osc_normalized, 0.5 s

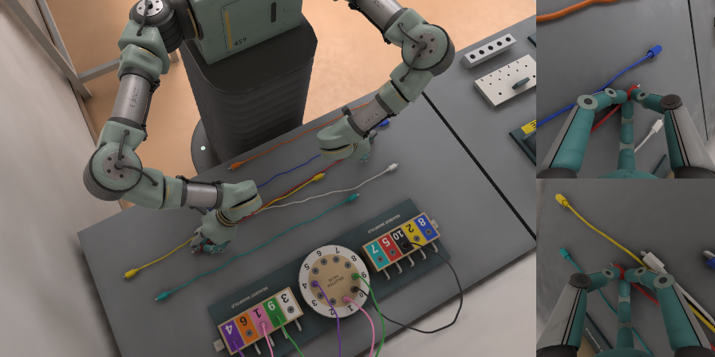R 464 -353 835, 2 -55 -83, -3 83 -55, 8, tips 0 -18 147, 8 2 143, -9 2 144. L 422 188 834, -5 62 -79, -7 78 62, 7, tips 0 17 147, 9 -1 143, -8 -1 143. Base. Camera 716 -299 1868, -30 17 -94, 48 88 0

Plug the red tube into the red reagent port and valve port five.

[0.017, 0.057, 0.274, 0.070, -0.007, -0.079, 1.00, 0.000, 0.000, 0.000, 0.000, 0.000, 0.000, 0.000, 0.000, 0.000, 0.028, -0.048, 0.277, -0.061, -0.026, 0.078, 1.00, 0.000, 0.000, 0.000, 0.000, 0.000, 0.000, 0.000, 0.000, 0.000, 0.000, 0.000, 0.000]
